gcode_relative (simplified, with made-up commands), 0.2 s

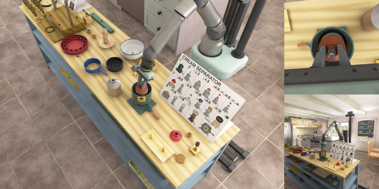R 614 -29 984, 26 0 -96, 0 -100 0, 27. Base. Camera 1159 660 2049, -38 -47 -80, -78 62 0

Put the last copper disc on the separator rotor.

G91 G1 X-0.1 Y-0.1 Z0.6 A0.3 B0.3 C0.0 S41.3
